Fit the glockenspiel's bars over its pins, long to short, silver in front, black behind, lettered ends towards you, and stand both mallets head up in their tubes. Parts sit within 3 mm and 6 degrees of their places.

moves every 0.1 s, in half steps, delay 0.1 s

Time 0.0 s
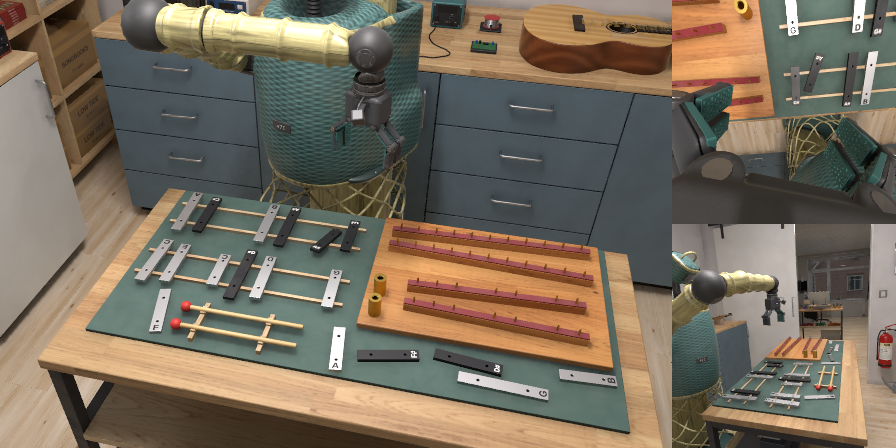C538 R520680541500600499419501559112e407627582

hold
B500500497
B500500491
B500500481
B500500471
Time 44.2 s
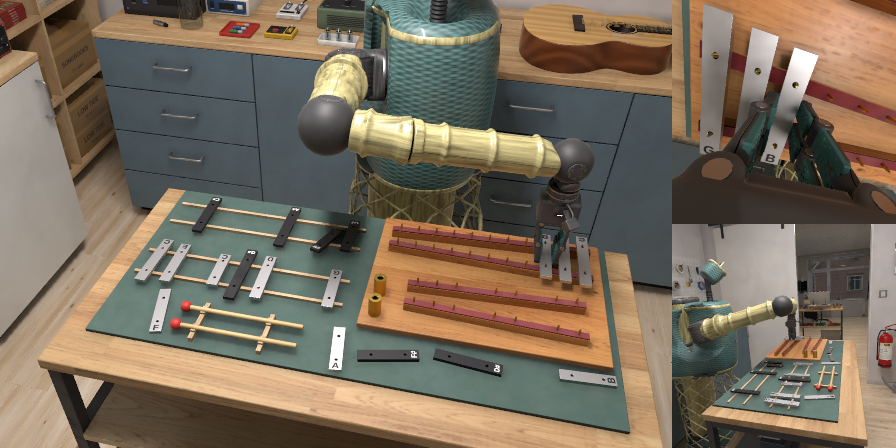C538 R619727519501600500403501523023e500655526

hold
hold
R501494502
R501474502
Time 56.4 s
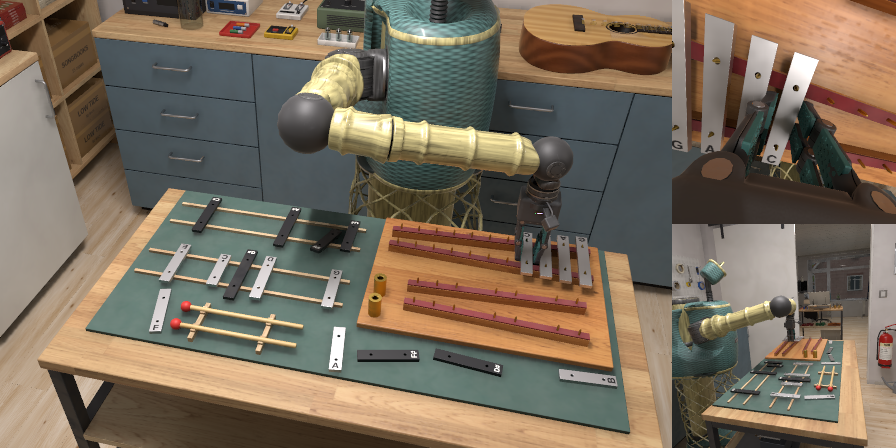C538 R609728521501600499403501523028e490655527

R492454499500500500503
R460438497
R422440496500500500505
R387460492
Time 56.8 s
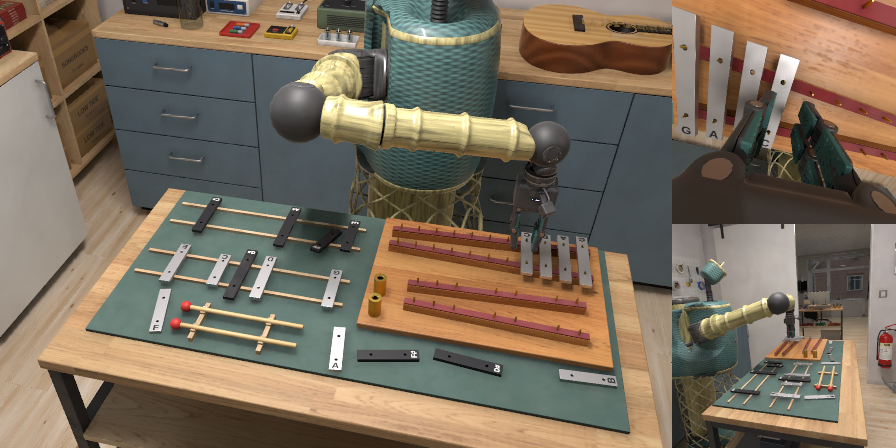C538 R603718520501600499403501523034e486650529

R371486492501498502504e377506540
R368500491e375520544
R367500490501500502504
R363500490
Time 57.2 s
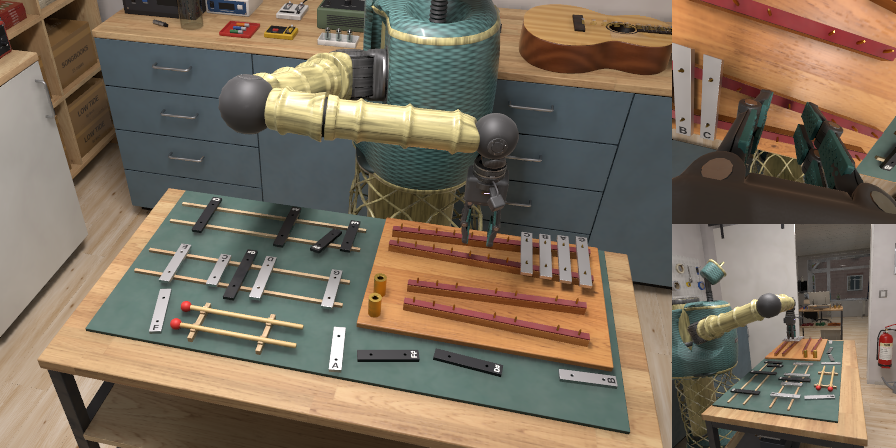C538 R576714519501600499403501523042e461650538

R361500492501500502503
R363500490501498502500e385524574
R363500490501498502504e393528578
R363502490e400526583
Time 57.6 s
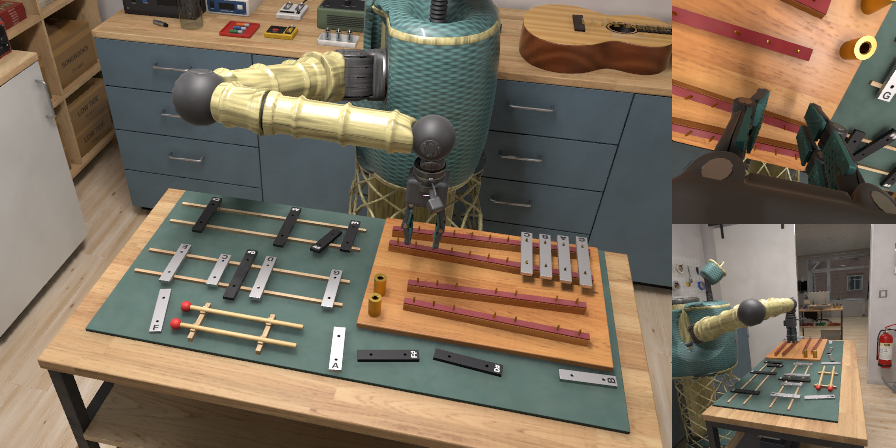C538 R546714517501600499402502522049e435654553

R366500491500500503504e406528585
R366500491
R363502490501498502504
R364500489
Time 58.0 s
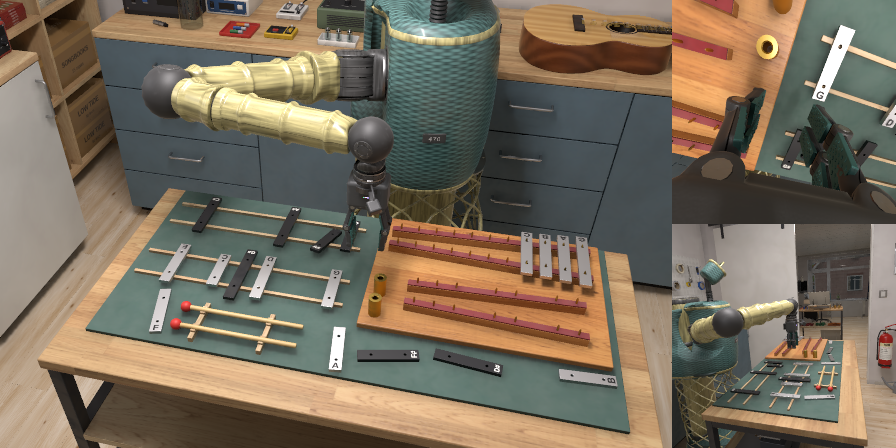C538 R517714515501600499402501522057e414660572

R366500491500498500503
R367504490e445534584
R368508491
R383514490
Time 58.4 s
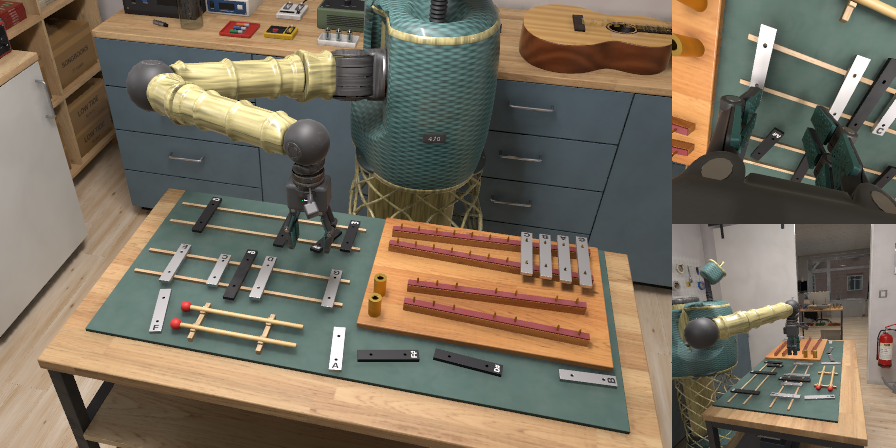C538 R487714513502600499402502520062e400667592

R400516493500500503500
R428516494
R454512495500500503503
R478508497
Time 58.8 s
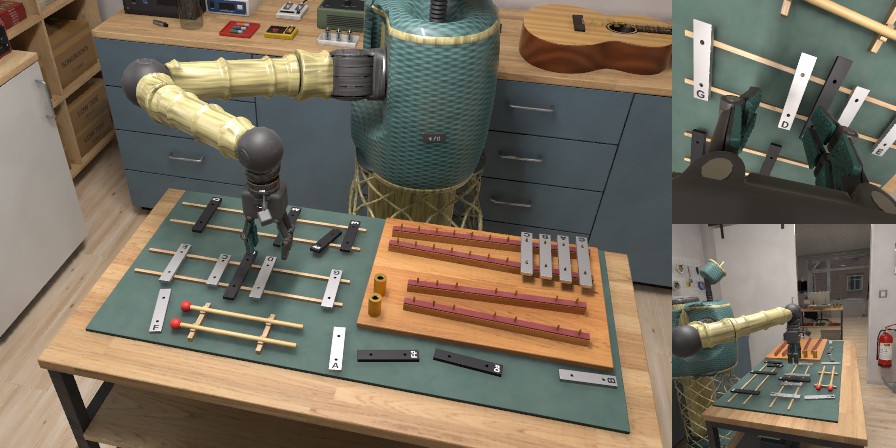C538 R468718511501600499402502520062e393671605

hold
hold
hold
hold
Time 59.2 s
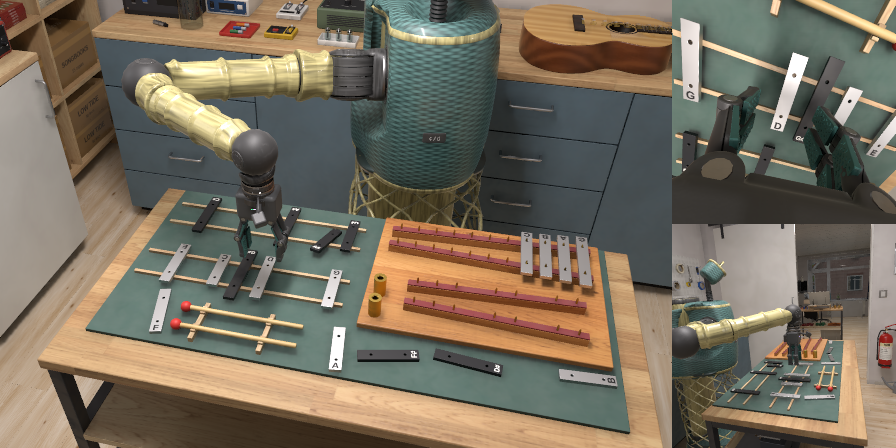C538 R466719511501600499402501520065e392672606

hold
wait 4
R499522496500500500473
R497546492500500500468
R495562494
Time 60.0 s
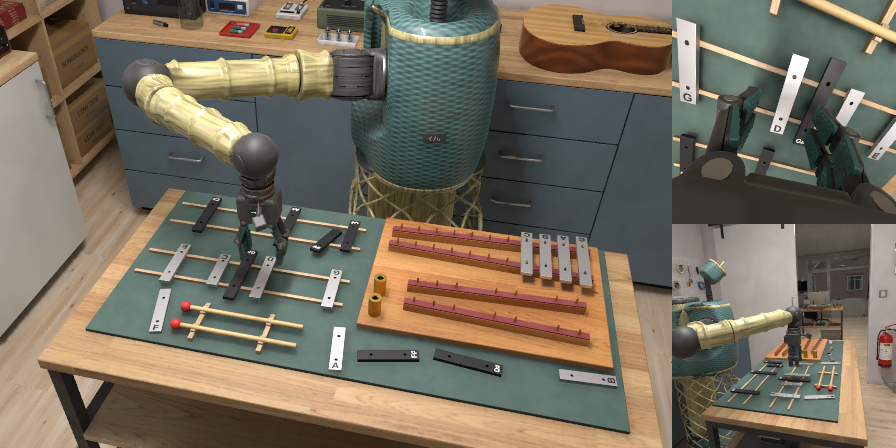C538 R466722511501600499402501520060e392672606

R498562497e499524498
R500552500
R500536500
R500516500
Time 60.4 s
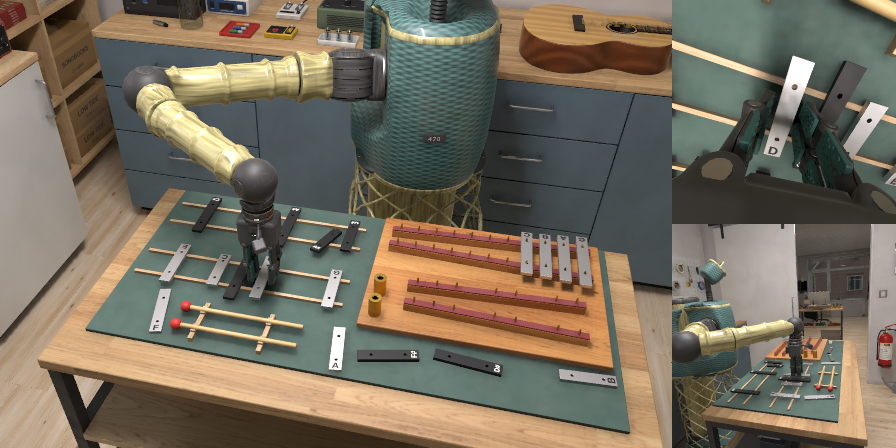C538 R465734510501600500402501520033e392676605

R501506502
hold
hold
R500498500500500500481
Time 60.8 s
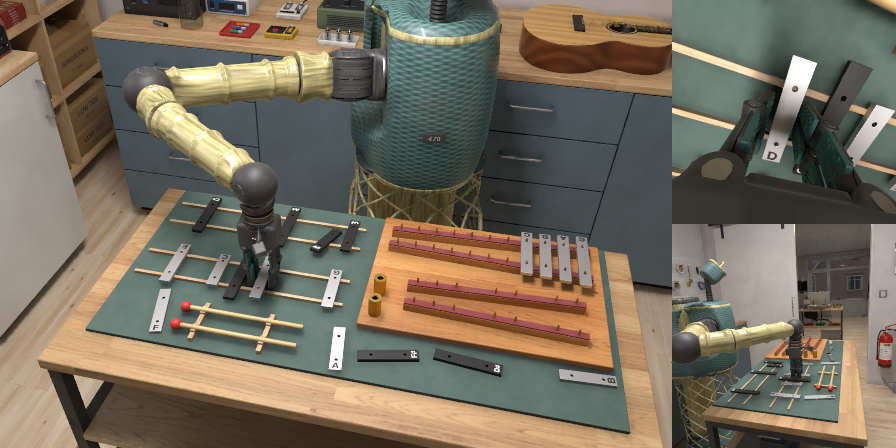C538 R465736510501600499402501520033e392677606

hold
hold
hold
hold
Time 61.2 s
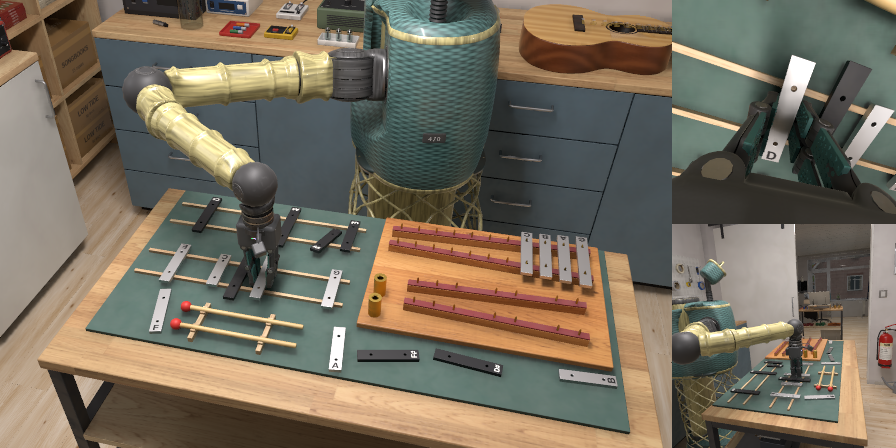C538 R465736510501600499402501520023e392677606

hold
R500472500
R506440501
R524412502
R548402504
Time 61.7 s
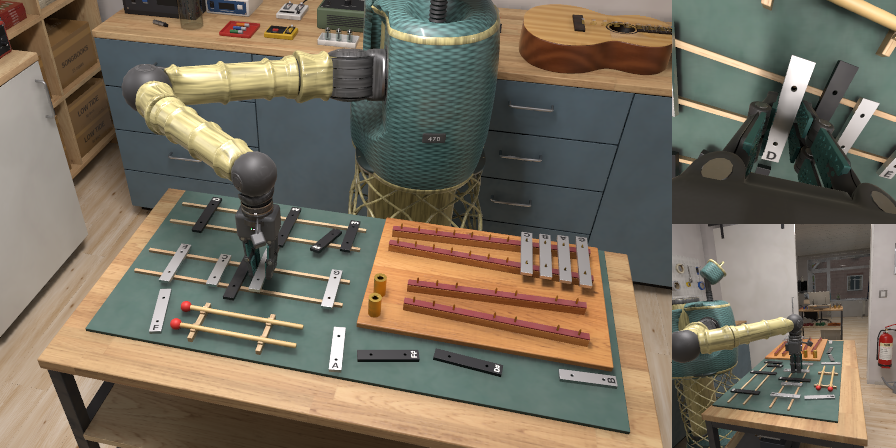C538 R465727510501600499402501520023e392675606

R587426510
R618460514e536472431
R638484514
R641494514502502499500
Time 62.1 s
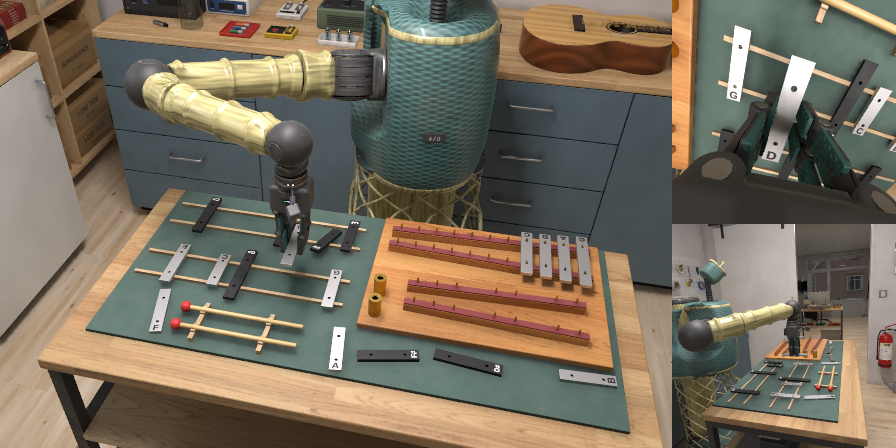C538 R486714512500600499402500520023e397668596

R638498514
R641498514e564472412
R641498514499502498500e574474409
R642498513e582474409
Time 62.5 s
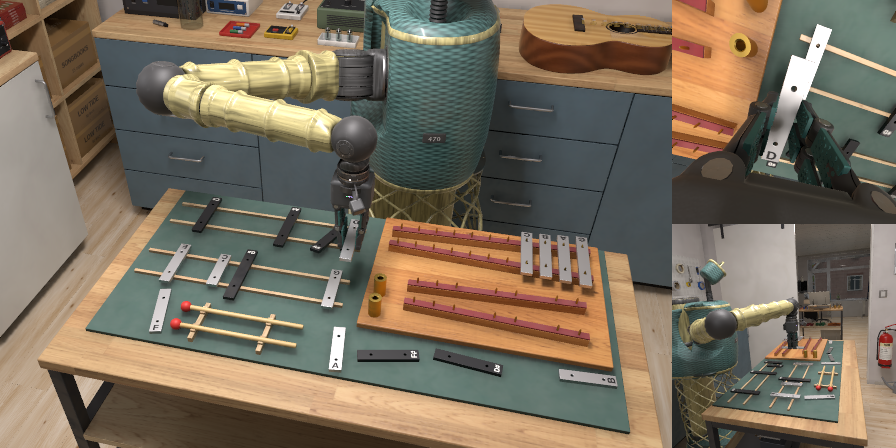C538 R516713515500600500402500521023e410661577

R644498515e590472410
R641498514e598470414
R641498514e603472418
R641498514e608480421
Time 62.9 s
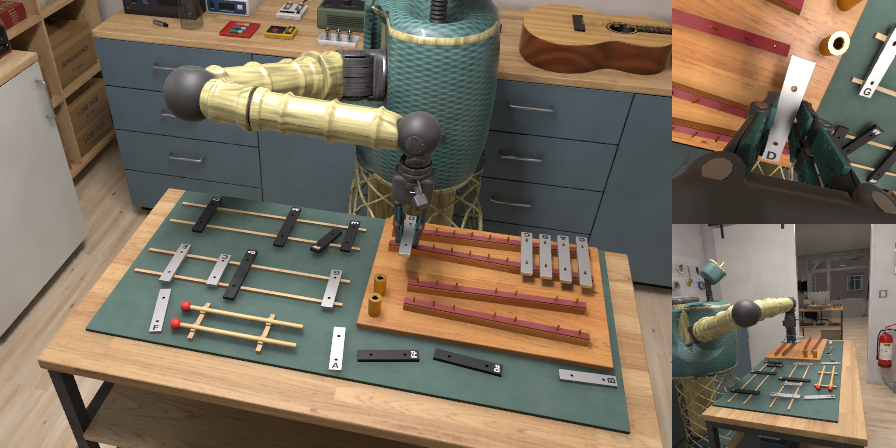C538 R546712518500600499402500522023e429654558

R638500514500502500500
R641498514
R642496513
R635500514e622490449
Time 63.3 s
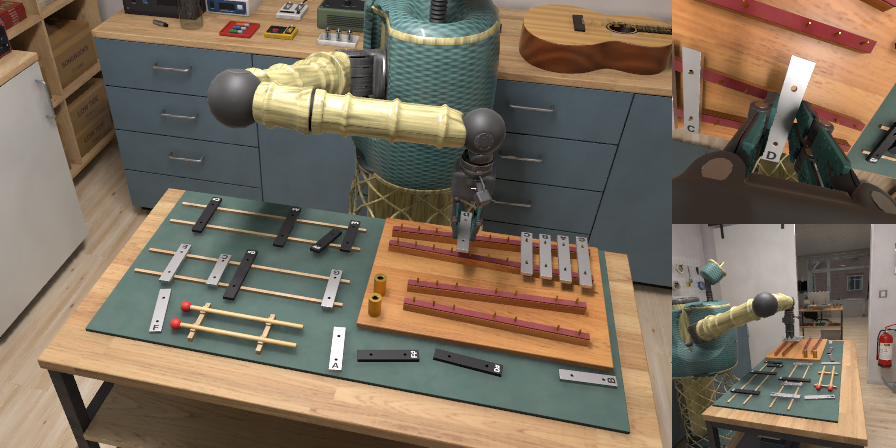C538 R577712521499600500403499523023e455649541

R611520512
R584538509
R548544504499502496500
R516542501
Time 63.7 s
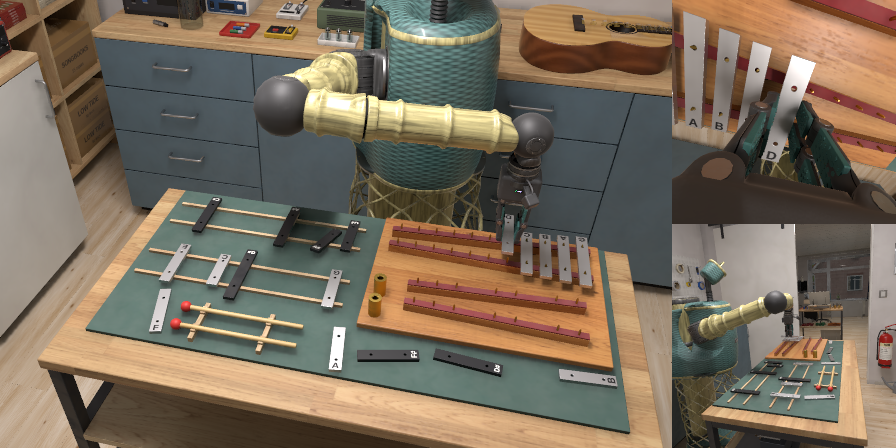C538 R599717524500600500403500523023e478648532

R500526500
R499510498500500500500
hold
hold
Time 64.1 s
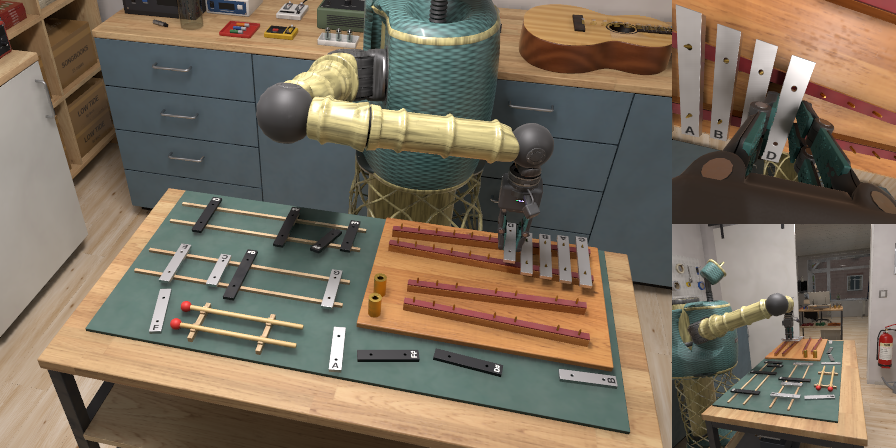C538 R599722523501600499403501523023e480651531

hold
R497498500
R498500501
R498506501
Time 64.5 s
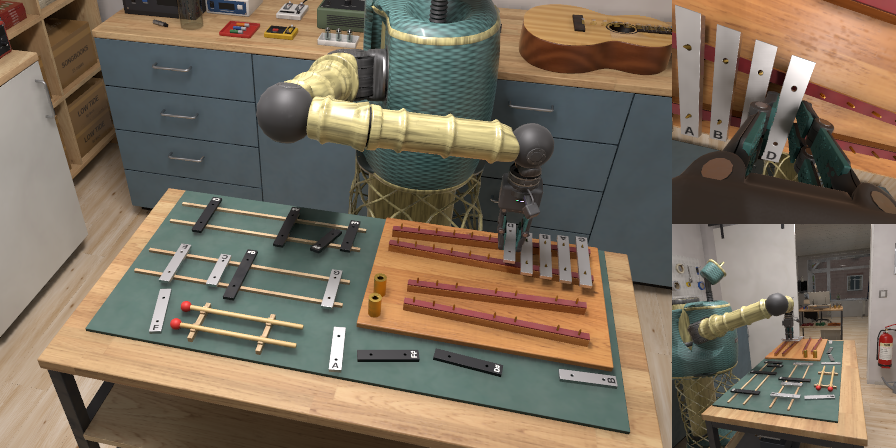C538 R599722523501600499403501523023e480651531

R499512498
R499514498
R500516500
R501518502
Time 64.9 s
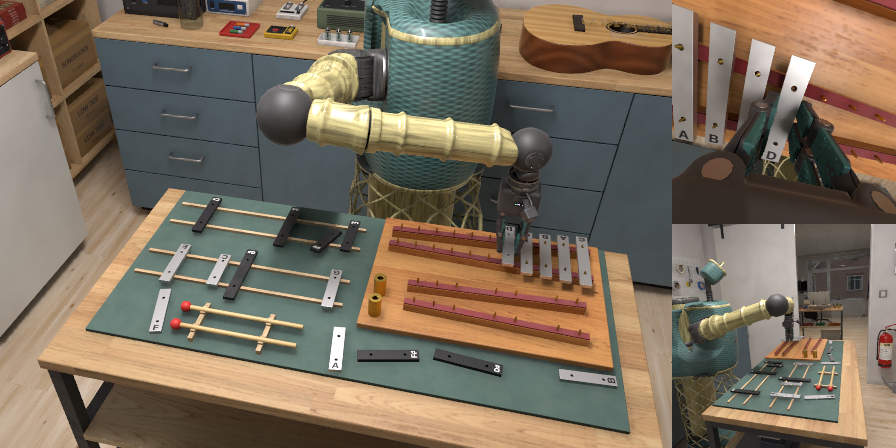C538 R599724523501600500403501523023e480652530

R500516500
R500512500
R503506500
hold
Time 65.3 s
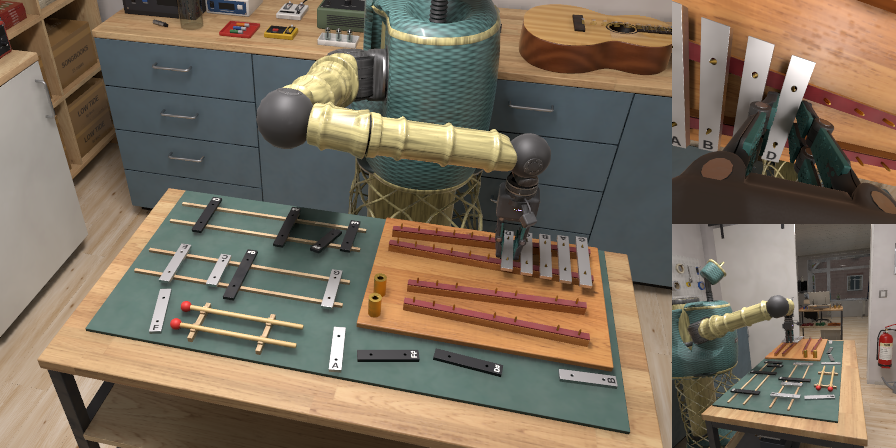C538 R599728523501600499403501523023e480653530

hold
hold
R500502500500500500510
R500502500500500500504
hold
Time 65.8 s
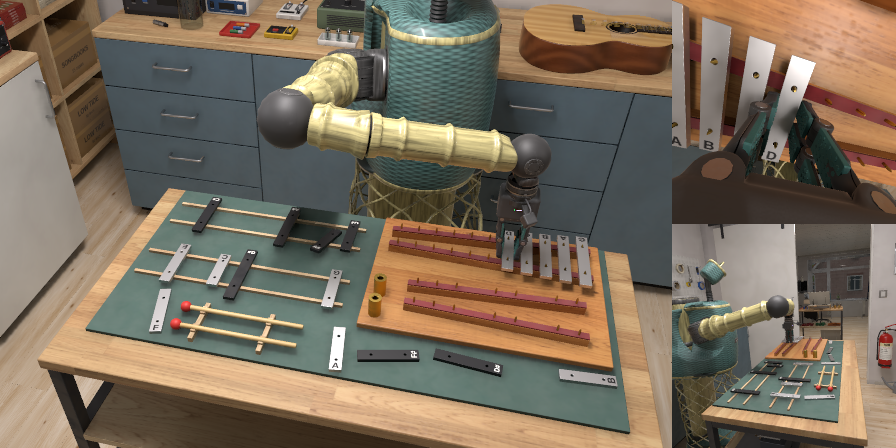C538 R599728523501600500403501523025e480654530

hold
hold
hold
R500486500
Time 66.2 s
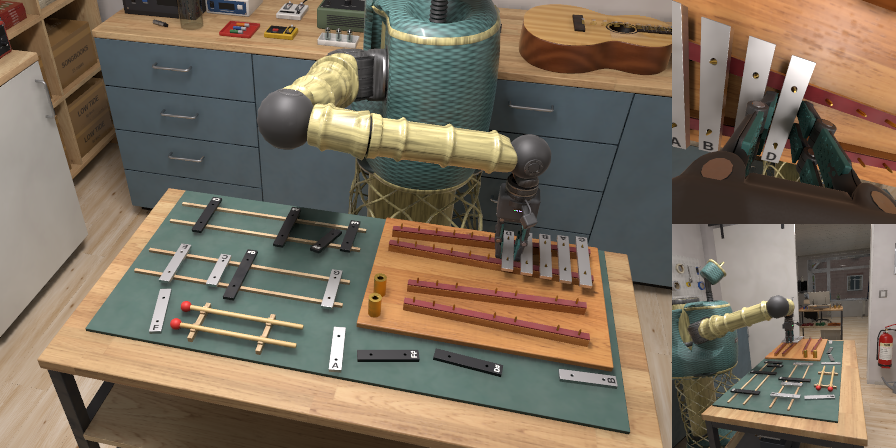C538 R599728523501600500403501523028e480654530

R500464500
R478446501498500501503
R443438500e441478524
R406448498500500500503
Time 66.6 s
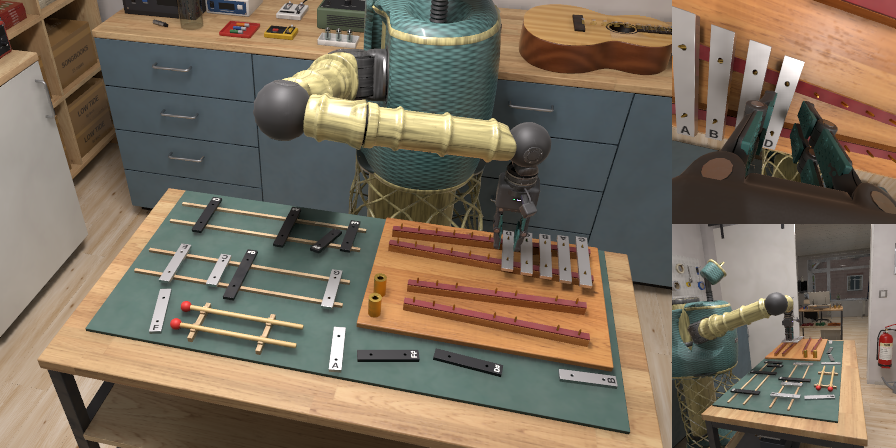C538 R596720523500600499403501523031e478650531

R380474497
R369494498502500499503
R367498500
R364500499501500502503e382522569
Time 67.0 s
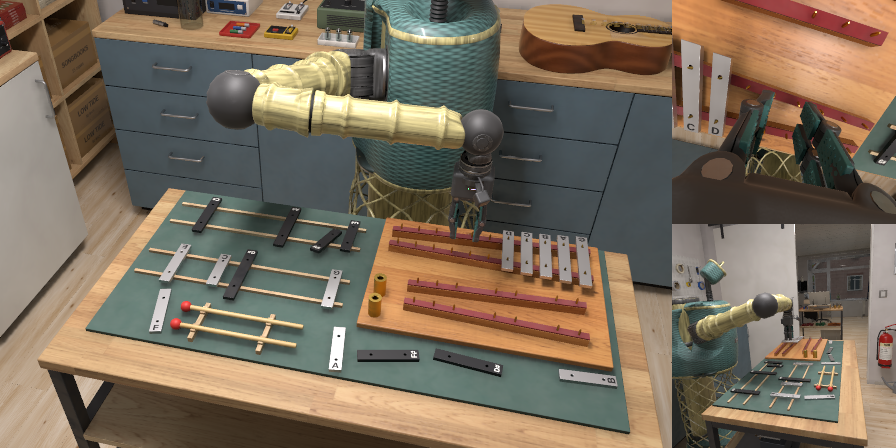C538 R570714523502600499403502523035e454649541

R367500500e387528572
R366500498501500502503
R363500498
R364500499501500502503
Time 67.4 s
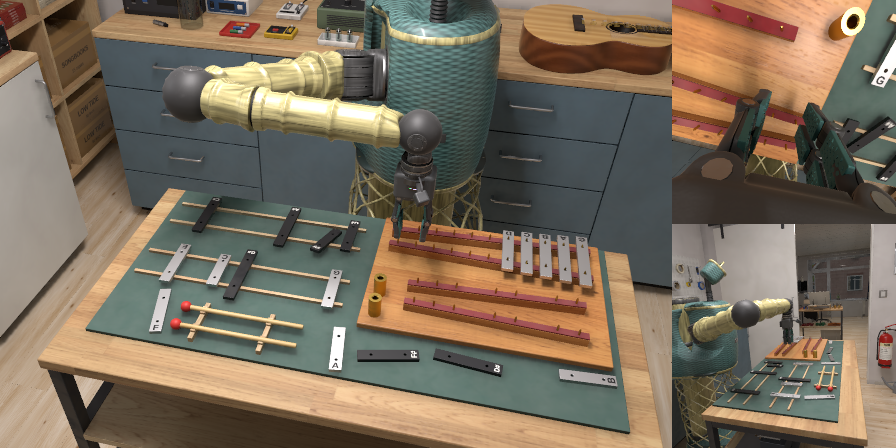C538 R541714523502600499403502523042e429655558

R366500498e412530593
R366500498500500503503e418534597
R366502498e426534598
R366500498501500502503e432536599
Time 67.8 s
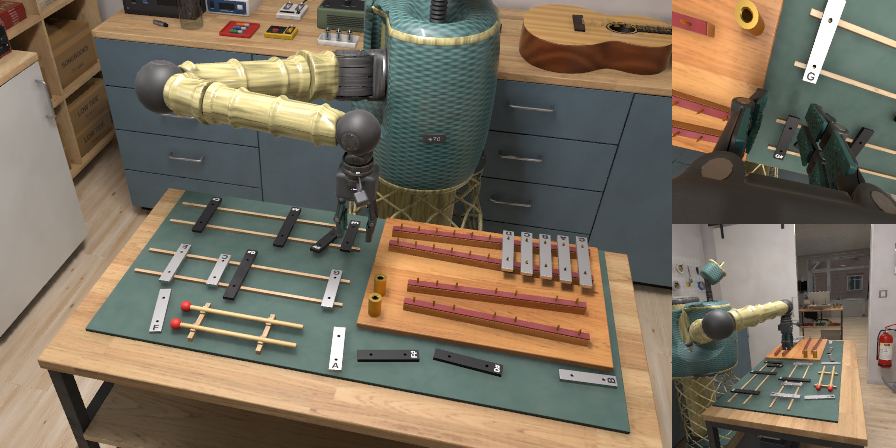C538 R511714523501600499403501523048e408661579

R368500497
R366500498
R368500497500500503503
R366500498498500501506
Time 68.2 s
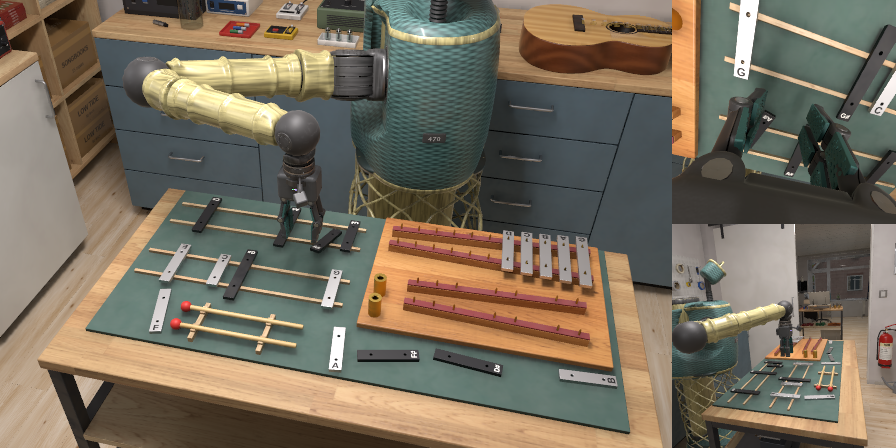C538 R482714522501600500403501523053e395668601

R366500498
R368500497501500502503
R366500495
R366502498
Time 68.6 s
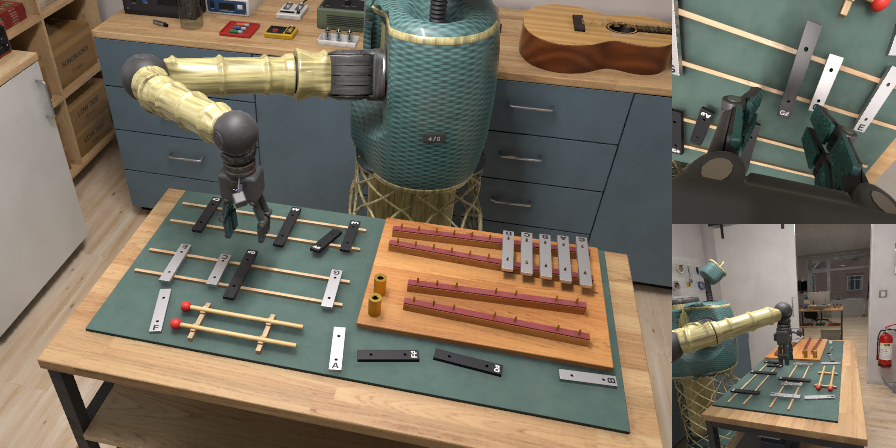C538 R453714522502600500403502523060e388675619

R366504498
R376508498500500503504
R393514498
R418516497
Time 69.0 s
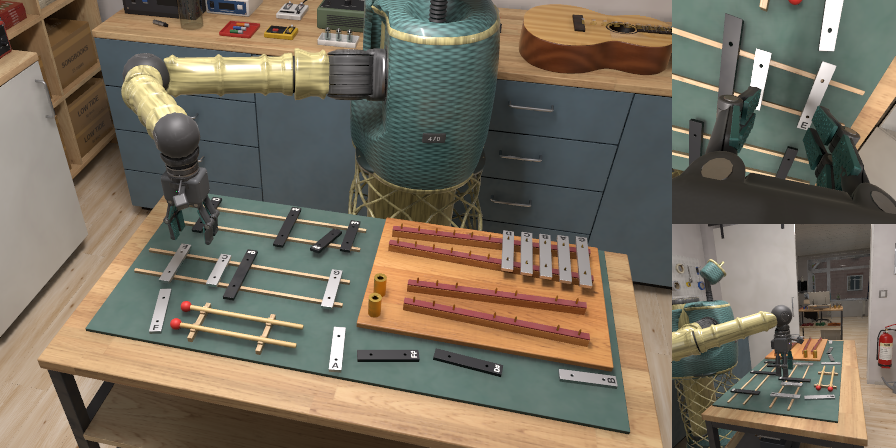C538 R425716522501600500403501523064e385680632

R443514498
R466510498
R487502500498500501500
hold
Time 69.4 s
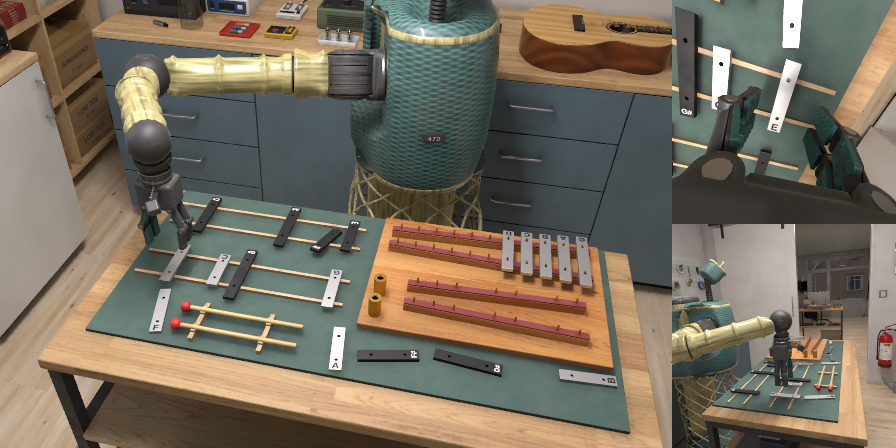C538 R414719522501600500403501523064e384682636

R506498498
hold
R504510499500500500474
R506530501500498500500
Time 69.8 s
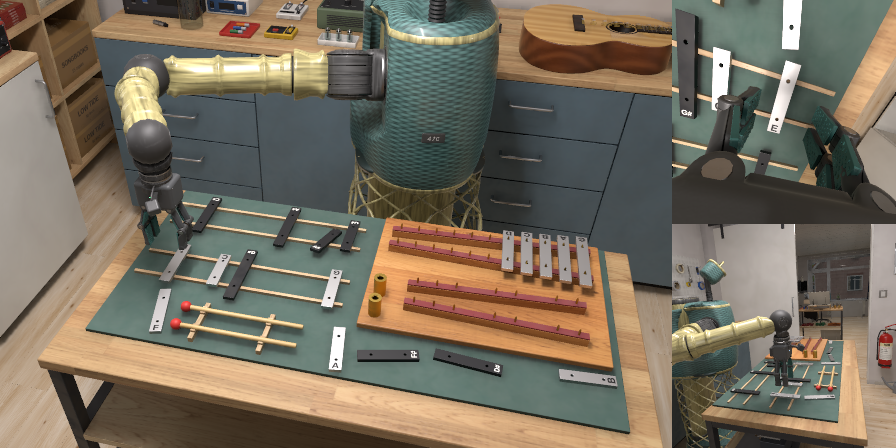C538 R414719521501600499403501523064e384682636

R505550504500498500475
R504562502
R501560502
R501544502
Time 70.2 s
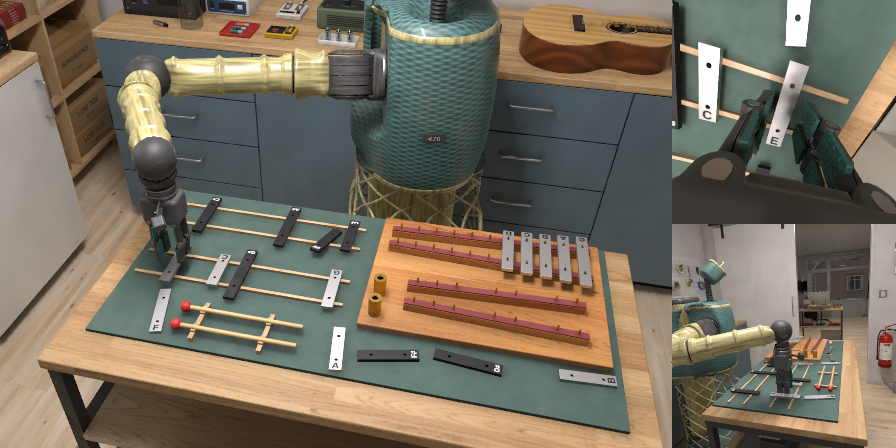C538 R415730521501600499402501522035e384683637

R503524500
R504510502
hold
hold
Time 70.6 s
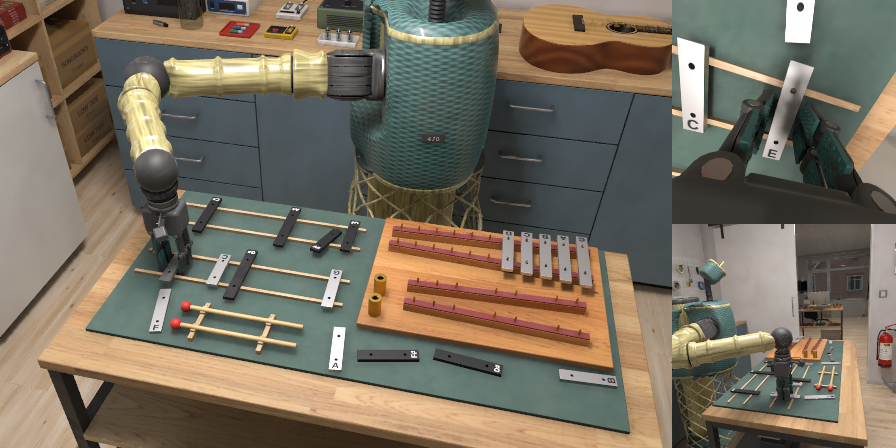C538 R415736522501600499402501522035e384684638

R503498500500498500479
hold
hold
hold
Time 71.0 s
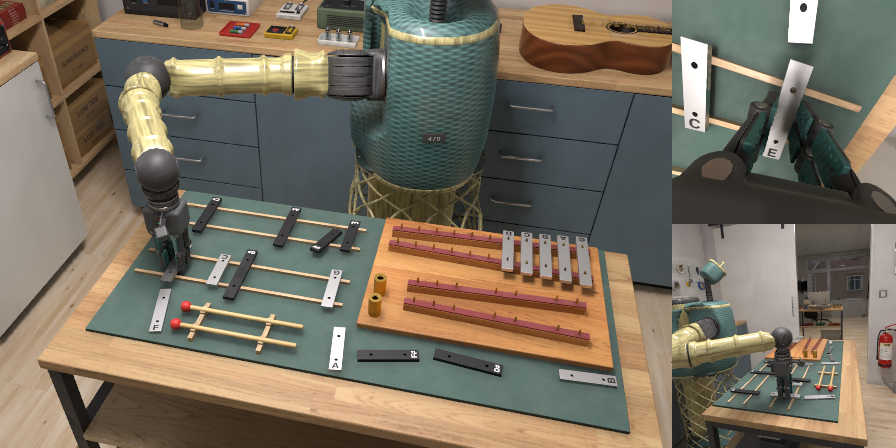C538 R416735522501600499402501521023e384684638

hold
hold
hold
R500474500
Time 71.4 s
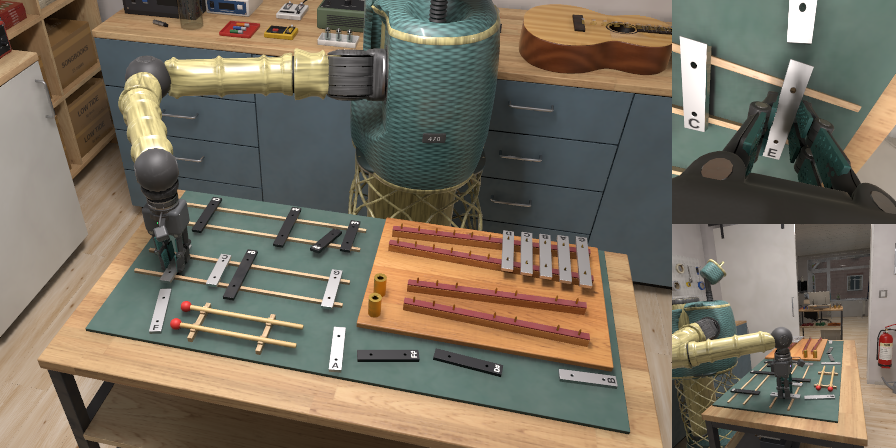C538 R415735522501600499402501521023e384684638

R504444499
R523414500
R548400501
R585424504501502502500e503484468
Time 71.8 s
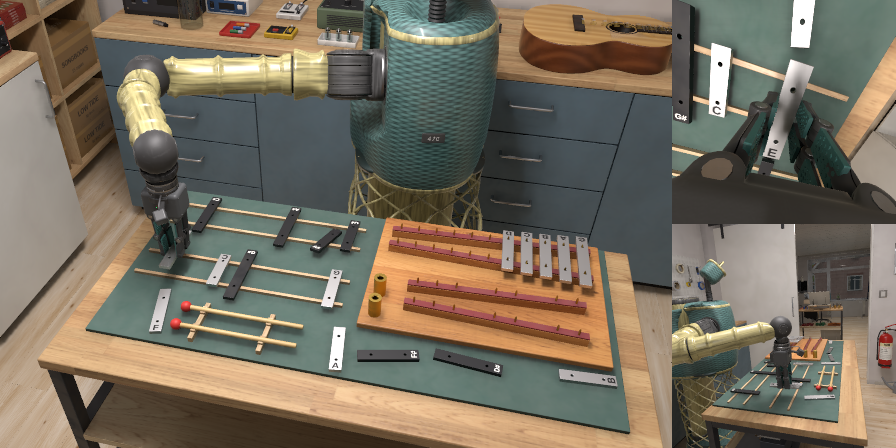C538 R418722522501600499402502521023e384683637

R620458503e506488455
R637482502e510482447
R642492503
R644496505
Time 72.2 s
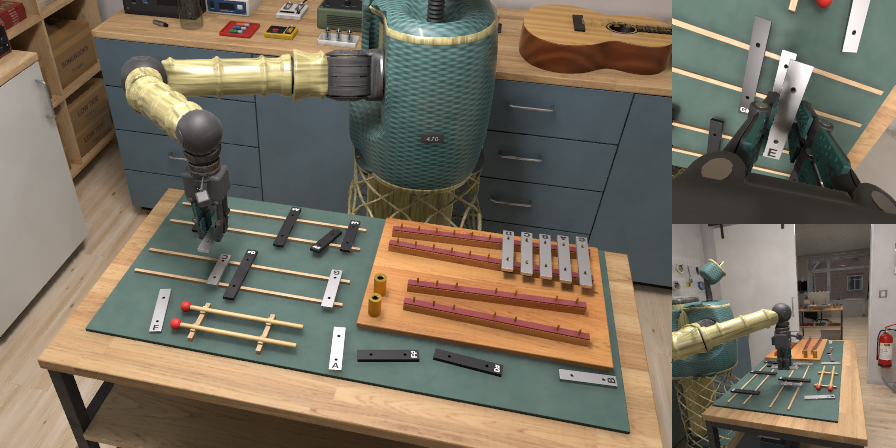C538 R442714522500600499403500522023e386678627

R640500503
R637500502
R634500502e532470416
R634500505e535474414
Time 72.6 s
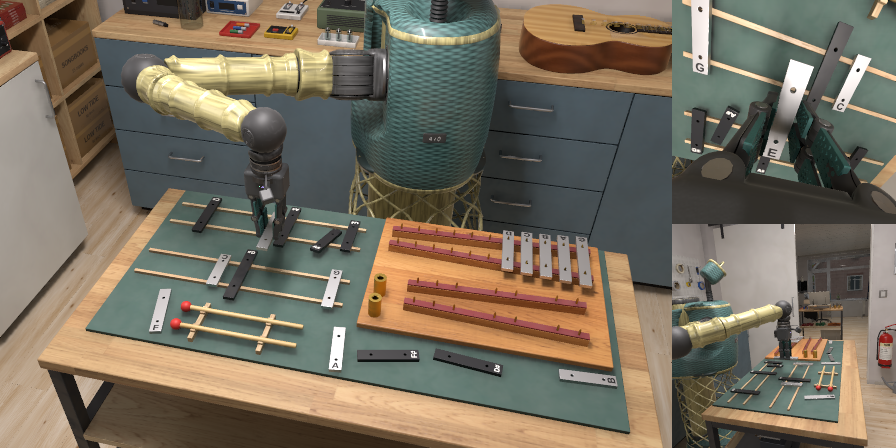C538 R472713523500600499402500522023e390672612

R638498504e545468406
R642498503500500500500e553466398
R642500503
R640500503
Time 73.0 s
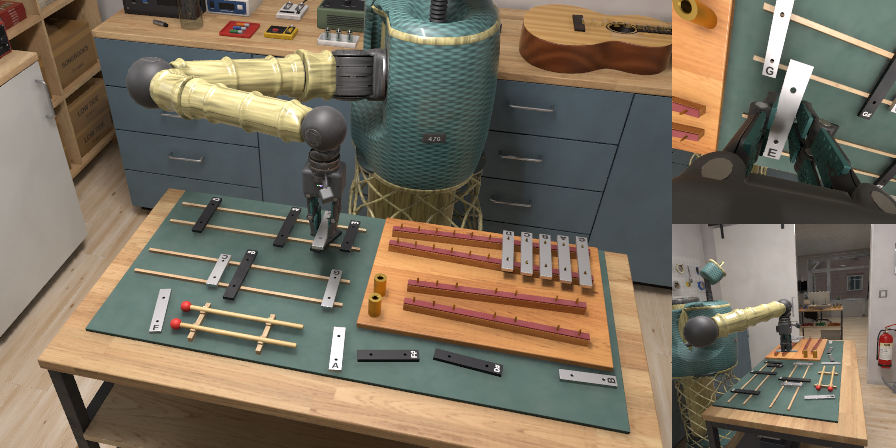C538 R502713524500600499403500522023e400665592

R638496504
R639496506e583470400
R640498503e593474400
R637500502e600472407
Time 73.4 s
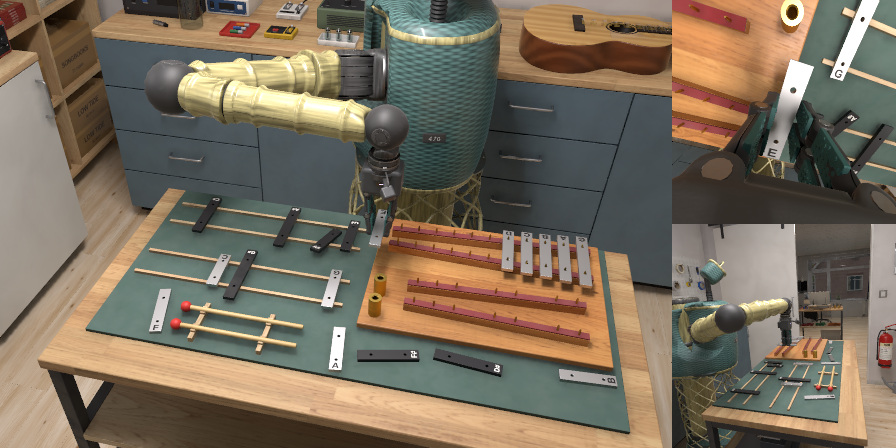C538 R531712524500600499402500522023e416657570

R638500504499502498500e608472411
R641498504e615474416
R641498504e620476423
R638500504e623480430
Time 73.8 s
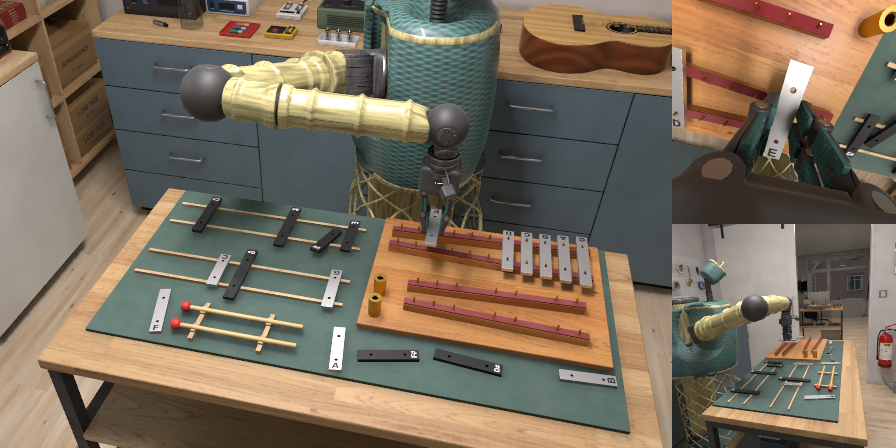C538 R560712525500600499403500523023e440650550

R632502503e620484440
R612520503e603498450
R582540503
R544546502
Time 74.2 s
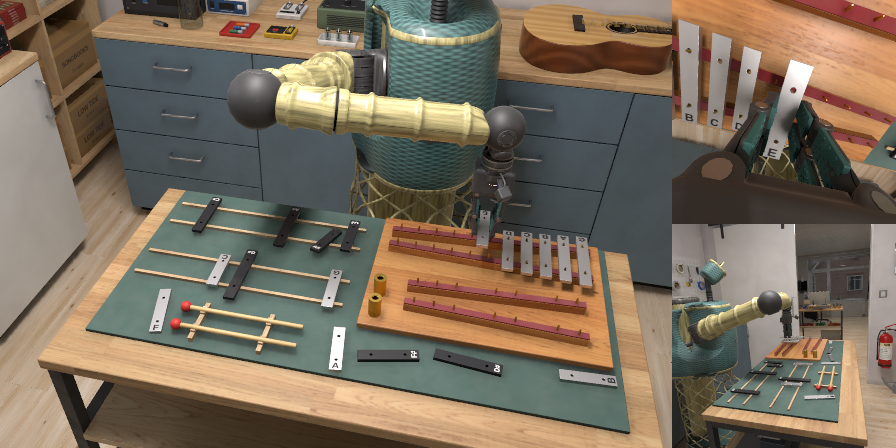C538 R586715526500600499403500523023e465647537

R516540501
R503524500
hold
hold
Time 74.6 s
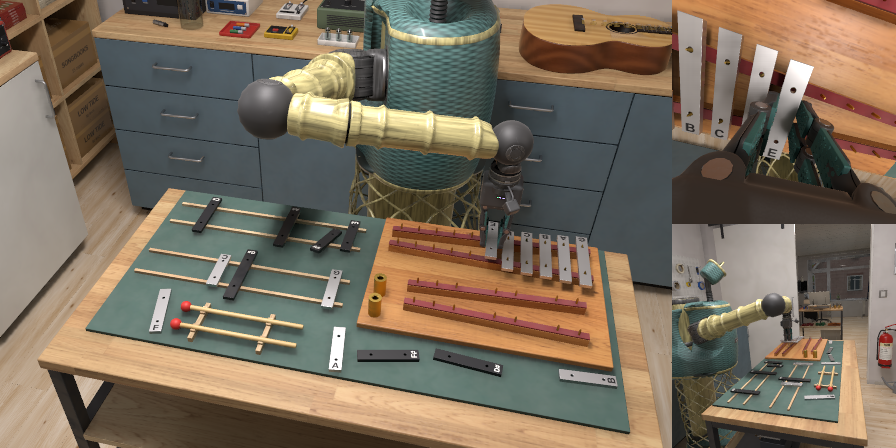C538 R590722526501600499403501523023e471651534

hold
R500504500
R497508500
R496512501
R498514501500502500500
